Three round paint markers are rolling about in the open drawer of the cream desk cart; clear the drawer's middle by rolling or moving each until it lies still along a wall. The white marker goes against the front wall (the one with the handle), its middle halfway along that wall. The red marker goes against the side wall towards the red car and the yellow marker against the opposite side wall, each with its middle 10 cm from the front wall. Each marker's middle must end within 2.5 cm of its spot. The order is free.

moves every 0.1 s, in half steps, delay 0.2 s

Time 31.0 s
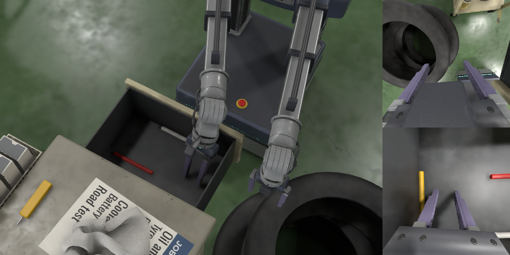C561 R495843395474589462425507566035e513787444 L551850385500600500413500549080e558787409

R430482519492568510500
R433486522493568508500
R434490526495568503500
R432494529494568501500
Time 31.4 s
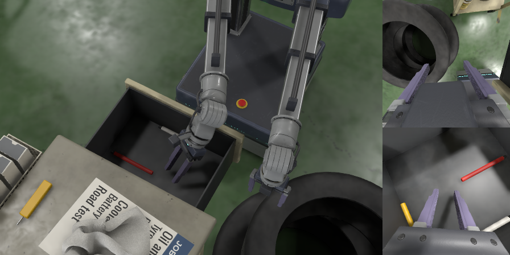C561 R481840398452583473464509593035e512787439 L551850385500600500413500549080e558787409

R434498528496568499500
R437500530495568497500
R443502529495562497500
R451502527495552497500
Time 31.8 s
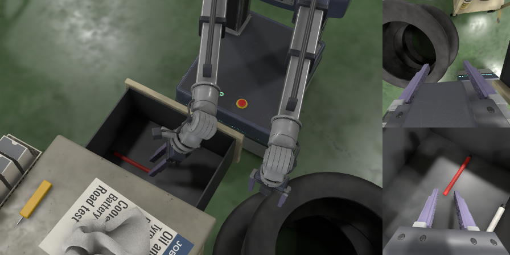C561 R467839403444583496513513598035e503787429 L551850385500600500413500549080e558787409

R463500520495538497500
R476500513498526498500
R488498509
R497498503500504500500
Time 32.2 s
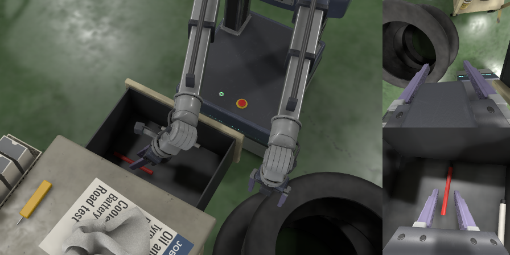C561 R458840408447584512545516588035e494787425 L551850385500600500413500549080e558787409

hold
hold
R500506502502500491500
R500516502504498481500
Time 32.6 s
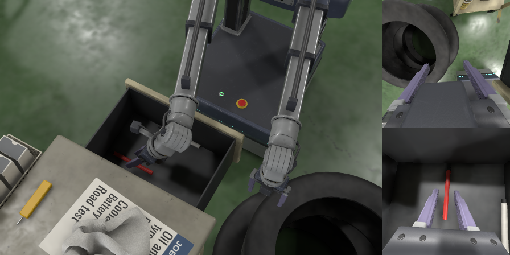C561 R457840408448584514548516586035e494787424 L551850385500600500413500549080e558787409

R498520500505498476500
R498518500505498474500
R500514502506498478500
R500508502503500485500
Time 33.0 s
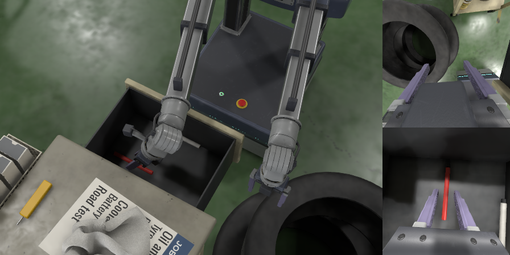C561 R457844408461591517549505587035e486787422 L551850385500600500413500549080e558787409

hold
R500498502500500498500
hold
R500498502500500500465
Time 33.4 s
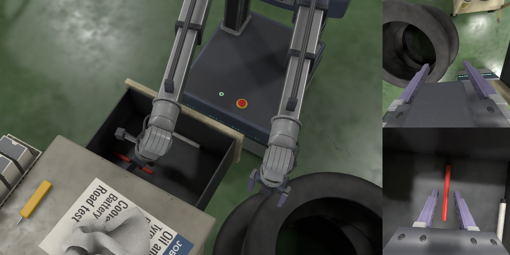C561 R457846408467593518549501587035e483787422 L551850385500600500413500549080e558787409

hold
hold
hold
hold
hold
